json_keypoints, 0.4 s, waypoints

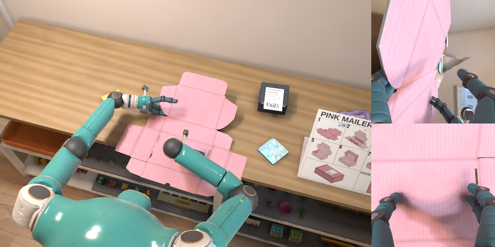R 500 -64 21, 43 -3 -90, -2 -100 3, 118, tips 0 -67 146, 12 67 147, -12 68 146. L 668 48 80, 29 -92 -25, -10 -29 95, 88, tips 0 52 146, 12 -52 146, -12 -55 146. Base. Camera -222 -340 1459, 50 19 -84, 29 -96 -4
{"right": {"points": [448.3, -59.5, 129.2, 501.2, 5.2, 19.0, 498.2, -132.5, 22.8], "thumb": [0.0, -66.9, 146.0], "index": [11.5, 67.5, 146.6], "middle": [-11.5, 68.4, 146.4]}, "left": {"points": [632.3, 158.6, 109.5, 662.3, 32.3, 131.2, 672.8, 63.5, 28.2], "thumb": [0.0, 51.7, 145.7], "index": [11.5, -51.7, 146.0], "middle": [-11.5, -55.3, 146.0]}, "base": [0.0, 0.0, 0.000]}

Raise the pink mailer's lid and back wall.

{"right": {"points": [447.6, -58.4, 118.1, 499.4, 5.9, 5.9, 496.0, -135.2, 12.5], "thumb": [0.0, -71.5, 145.5], "index": [11.5, 67.1, 146.8], "middle": [-11.5, 65.9, 147.3]}, "left": {"points": [601.1, 149.9, 130.8, 613.0, 22.6, 139.7, 653.0, 53.1, 64.6], "thumb": [0.0, 52.0, 145.6], "index": [11.5, -50.3, 146.2], "middle": [-11.5, -42.7, 147.0]}, "base": [0.0, -0.2, 0.000]}
